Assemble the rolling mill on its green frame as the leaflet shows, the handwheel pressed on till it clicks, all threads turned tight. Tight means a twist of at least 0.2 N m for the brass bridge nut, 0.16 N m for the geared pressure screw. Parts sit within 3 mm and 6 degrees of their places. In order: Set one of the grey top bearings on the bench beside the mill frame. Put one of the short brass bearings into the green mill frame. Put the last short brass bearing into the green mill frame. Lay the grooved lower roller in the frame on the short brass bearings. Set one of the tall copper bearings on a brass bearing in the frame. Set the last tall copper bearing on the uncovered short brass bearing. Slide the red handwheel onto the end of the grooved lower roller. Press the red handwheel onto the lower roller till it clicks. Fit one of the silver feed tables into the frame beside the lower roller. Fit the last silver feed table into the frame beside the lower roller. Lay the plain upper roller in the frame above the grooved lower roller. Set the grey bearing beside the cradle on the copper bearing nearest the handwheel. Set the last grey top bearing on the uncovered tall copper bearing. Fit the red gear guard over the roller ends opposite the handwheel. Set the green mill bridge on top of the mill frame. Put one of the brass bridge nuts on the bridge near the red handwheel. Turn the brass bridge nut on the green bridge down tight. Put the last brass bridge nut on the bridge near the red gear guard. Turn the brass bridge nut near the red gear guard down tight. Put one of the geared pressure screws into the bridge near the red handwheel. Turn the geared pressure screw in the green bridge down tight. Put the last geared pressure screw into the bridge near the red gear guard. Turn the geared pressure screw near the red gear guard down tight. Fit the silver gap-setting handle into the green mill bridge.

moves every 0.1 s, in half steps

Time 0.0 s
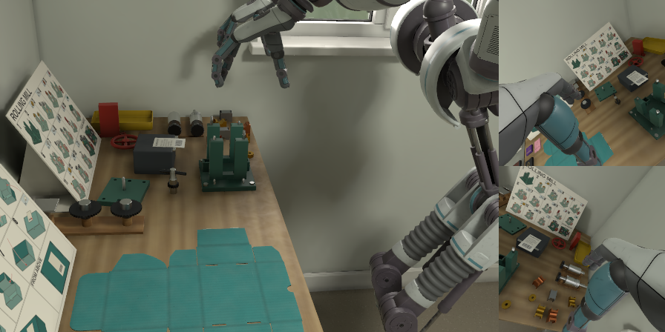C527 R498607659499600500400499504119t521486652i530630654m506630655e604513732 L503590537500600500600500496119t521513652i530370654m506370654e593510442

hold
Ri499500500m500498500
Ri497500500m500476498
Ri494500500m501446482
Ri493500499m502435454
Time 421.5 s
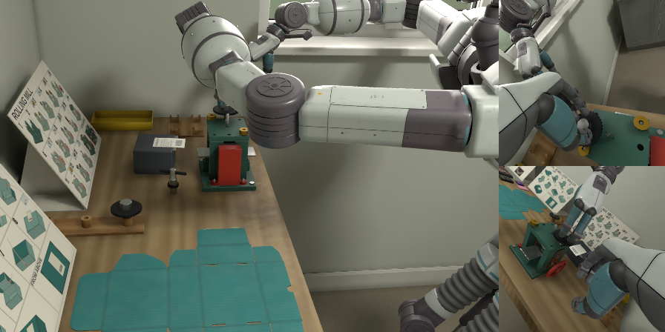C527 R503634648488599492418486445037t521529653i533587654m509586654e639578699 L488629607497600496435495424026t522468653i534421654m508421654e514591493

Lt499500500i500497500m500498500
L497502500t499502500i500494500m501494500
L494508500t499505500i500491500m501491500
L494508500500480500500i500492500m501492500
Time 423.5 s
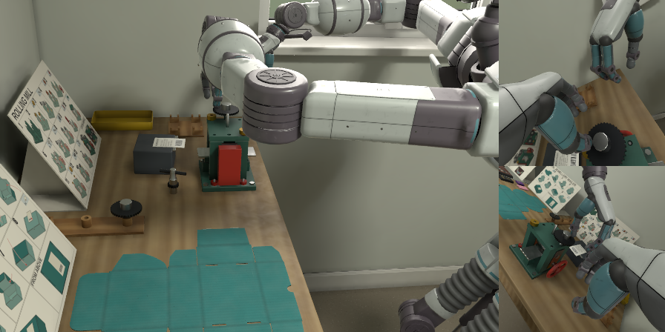C527 R503634647488599492418486445037t521529653i533587654m509586654e639578699 L478630618500600505533505406046t518477653i534410654m509410654e512583478

L551506537t503495500e500492521
L563506508t504496500
L553504475501500502500t505499500
L536504450
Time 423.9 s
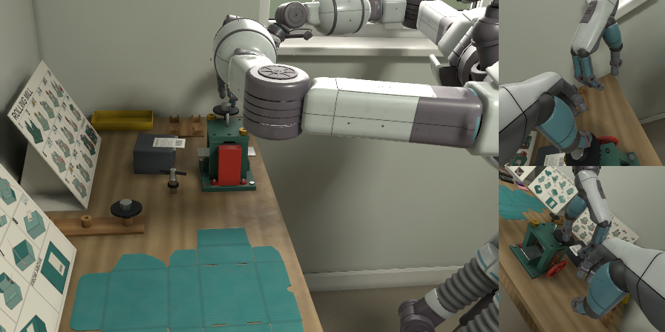C527 R504634648488599492418485445037t521529653i533587654m509586654e639578699 L490631618498600505533506406040t521471653i534410654m509410654e512581478

L505506442t504501500
L475504445t502503501e500502452
L453504467t499504501e500502479
L438506496t497505501e499506508
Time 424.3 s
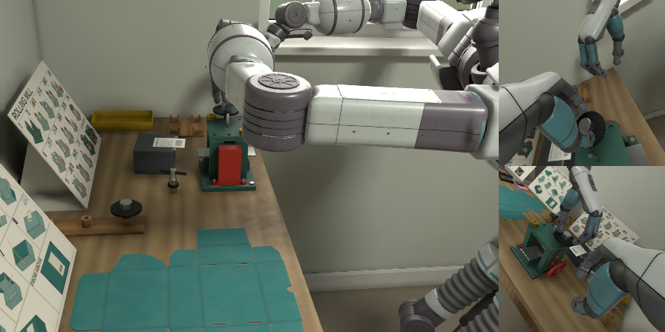C527 R504634647488599492418486445037t521529653i533587654m509586654e639579699 L484631608499600506533506406044t525474654i534410654m509410654e512582468

L446506526
L463506551t496500500
L495506561
L525506558t499496499
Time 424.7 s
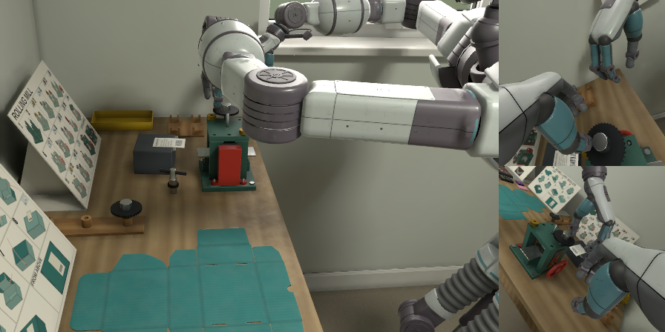C527 R503634647488599492418486445037t521529653i533587654m509586654e639579699 L479631618500600505533505406048t518478654i534410654m509410654e512583478

L547506536t502495499e502492520
L563506508t505496500e499490490
L555504475t506499500e498494462
L536504450t505501501e500500442
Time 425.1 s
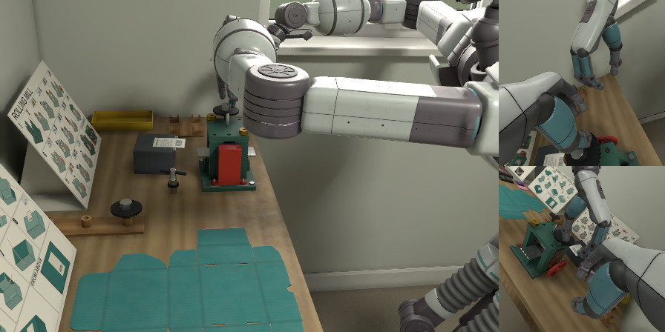C527 R504634648488599492418485445037t521529653i533587654m509586654e639579699 L490631618498600505533505406041t521471652i534410654m509410654e512581478

L505504442t504503501e501504441
L477504446e500508452
L471506464t500504501e501506467
Lt498504501
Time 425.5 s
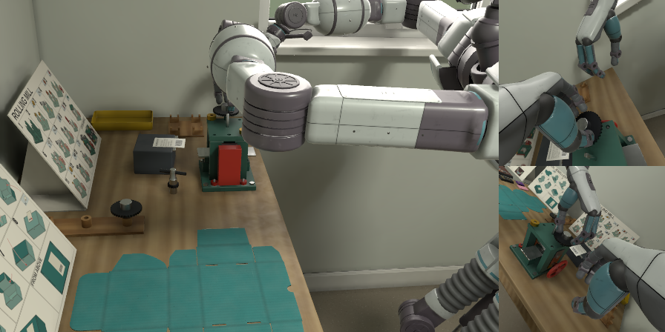C527 R504634647488599492418486445037t521529653i533587654m509586654e639579699 L487631608499600506533506406041t525471653i534410654m509410654e512581467

Lt497505501
Lt496505500
L497506500
L477506501t497505500
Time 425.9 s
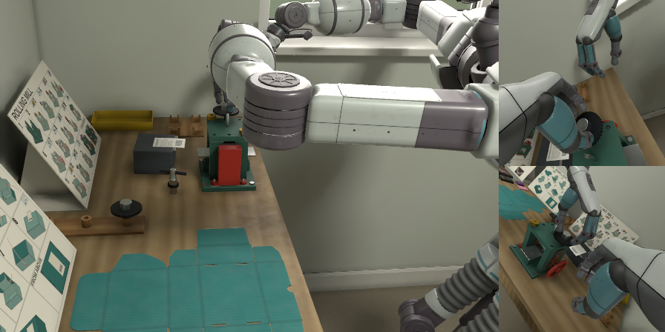C527 R504634648488599492418486445037t521529653i533587654m509586654e639578699 L486631608499600506533506406044t523474653i534410654m509410654e512581467

L450506507t497505500
L447508528
L463508551t497499500
L495508561t499496500e501498555
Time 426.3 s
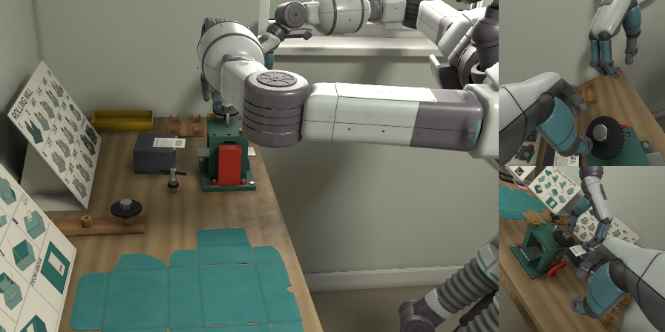C527 R503634647488599493418486445037t521529653i533587654m509586654e639578699 L477631615500600505533505406051t516482653i534410654m509410654e512583475

L526506560t502493500
L550506539t506493500
L562506510t508493501
L555506475t509498501
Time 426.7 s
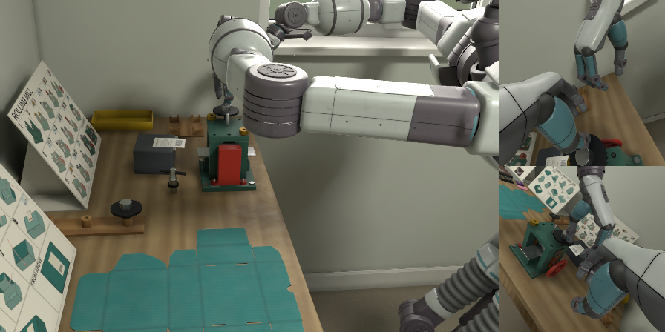C527 R504634648488599492418486445037t521529653i533587654m509586654e639578699 L488631620499600505532505405041t518471653i534410654m509410654e512581480

L537506449t508501501e498496443
L505506442t506503501e500498439
L475506447e502506451
L454506469t502505501e502510475
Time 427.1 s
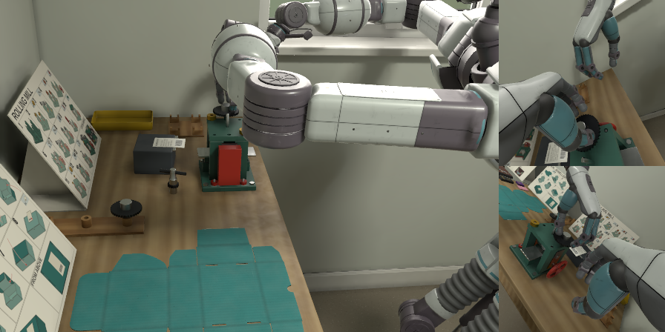C527 R504634647488599492418485445037t521529653i533587654m509586654e639579699 L487631609498600506533506406041t527471654i534410654m509410654e512581469

L439508495t498505500e500510506
L446508526t496503500
L463508551t495501500
L492508560t496498500
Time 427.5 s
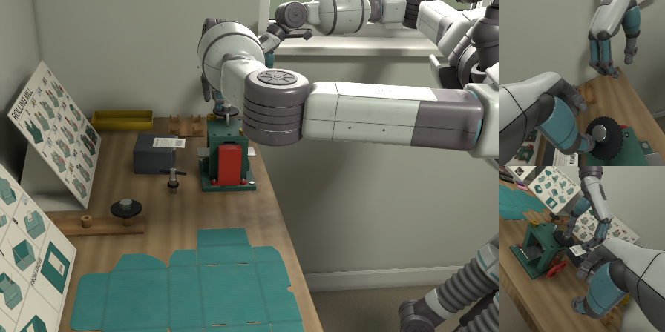C527 R503634647488599492418486445037t521529653i533587654m509586654e639579699 L478631615500600505533505406050t521480654i534410654m509410654e512582475

L523508560t498495499
L549508537t502493499e502494520
L563506511t506494500e501490489
L557504477t507499501e498494462
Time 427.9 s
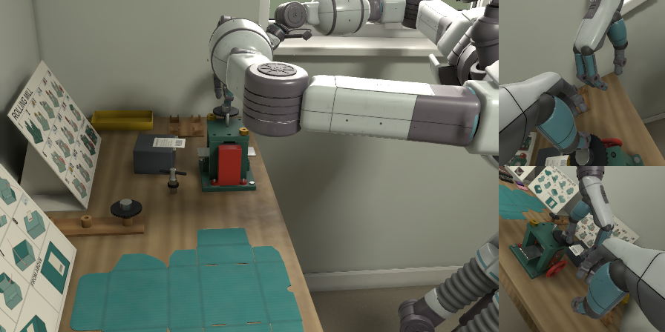C527 R504634648488599492418486445037t521529653i533587654m509586654e639578699 L488632620499600505532505406041t518471652i534410654m509410654e512581480

L539504450t506502501e498500443
L505506442e500504439
L474506446t504504501e502506451
L451506468t501505501e502508475
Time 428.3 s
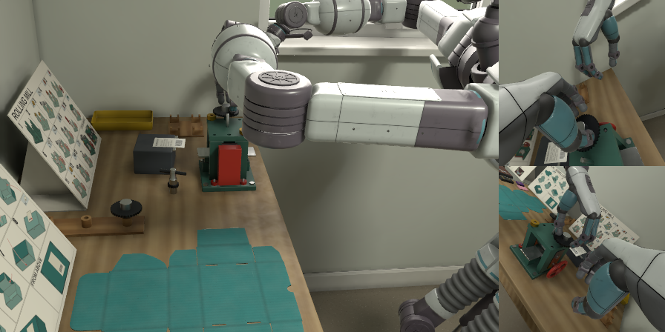C527 R504634647488599492418485445037t521529653i533587654m509586654e639578699 L487632609498600506533506406042t526472653i534410654m509410654e512581469

L438506496t498505500
L447508525t496503500
L463508551t495499500
L493508562t497496500
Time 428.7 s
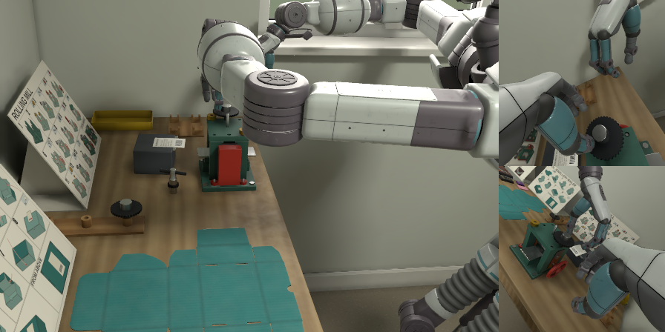C527 R504634647488599493418486445037t521529653i533587654m509586654e639578699 L477632615500600505533505406050t520481654i534410654m509410654e512582475

L525506558t499493499e501494547
L549506537t503493500e500490521
L562506510t506494500e499494490
L557504477t507498500e498496462
